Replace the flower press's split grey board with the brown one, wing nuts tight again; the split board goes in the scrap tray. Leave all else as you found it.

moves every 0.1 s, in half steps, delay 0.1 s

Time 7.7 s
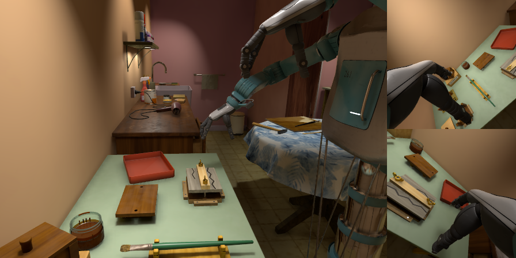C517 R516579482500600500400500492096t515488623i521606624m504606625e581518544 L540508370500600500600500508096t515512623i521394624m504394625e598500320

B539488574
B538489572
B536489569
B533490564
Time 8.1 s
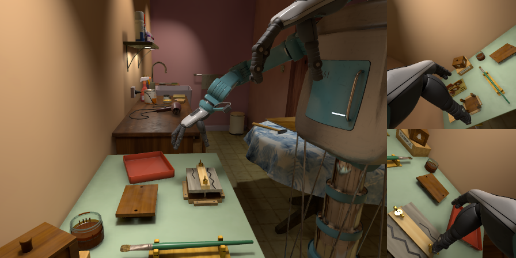C517 R495579458500600500404500472096t515488623i521606624m504606625e542518530 L540508353500600500596500528096t515512623i521394624m504394625e608500315

B529491556
B525492546
B519494536
B513496525
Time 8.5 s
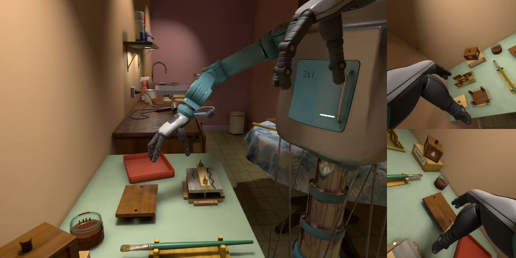C517 R481579435500600500410500457096t515488623i521606624m504606625e518518515 L543508339500600500590500543096t515512623i521394624m504394625e616500313

B506497513
hold
hold
hold
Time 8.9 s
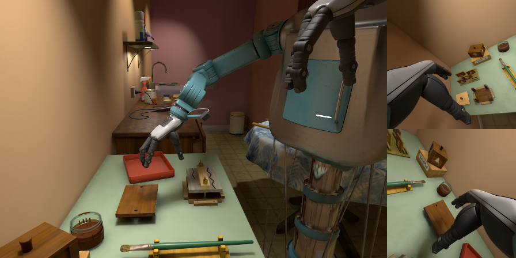C517 R479579430500600500411500454096t515488623i521606624m504606625e515518513 L544508337500600500589500546096t515512623i521394624m504394625e617500313

hold
hold
hold
hold
